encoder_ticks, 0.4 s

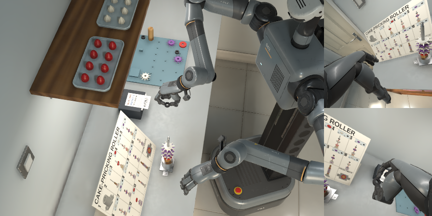R joints 87 55 -95 125 53 -85 134, 541 -73 1040, 5 12 -99, 80 -60 -3, 9, tips 17 28 107, 25 62 109, 6 45 63, -13 42 57. L joints 22 93 -35 131 50 -54 61, 530 300 1049, 1 0 -100, -100 0 -1, 96, tips 17 13 122, 29 -106 123, 6 -107 125, -18 -107 121. Torso joints 736. Base. Camera 841 835 2437, -16 -53 -83, -96 28 1
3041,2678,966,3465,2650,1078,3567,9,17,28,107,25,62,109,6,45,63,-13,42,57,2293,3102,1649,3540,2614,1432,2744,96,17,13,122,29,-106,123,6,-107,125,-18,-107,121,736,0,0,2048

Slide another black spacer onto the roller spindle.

3103,2508,1020,3342,2734,1043,3544,0,18,32,106,25,58,107,6,45,63,-13,41,58,2293,3103,1649,3540,2615,1432,2744,96,17,13,122,29,-106,123,6,-107,125,-18,-107,121,736,0,0,2048
